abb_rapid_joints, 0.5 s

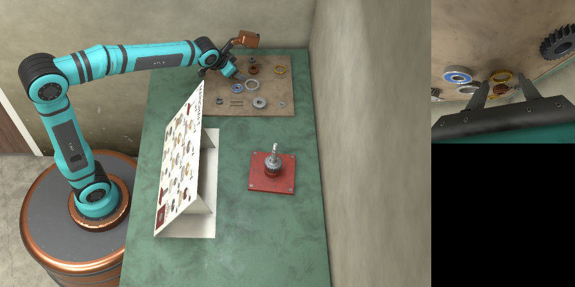R joints -32 -3 115 0 30 0, 637 359 27, 51 32 -80, -53 85 0, 62. Base. Camera 653 -892 1399, -5 55 -83, 100 4 -4
MoveAbsJ [-31.9,-2.6,115.2,0.0,30.1,0.2], vmax, fine, tool0;
g_MoveTo 62.0;
Set_base [0.0,0.0,0.0];

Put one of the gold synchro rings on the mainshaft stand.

MoveAbsJ [-31.8,-2.6,115.2,0.0,30.2,0.1], vmax, fine, tool0;
g_MoveTo 36.8;
Set_base [-0.1,0.0,0.0];
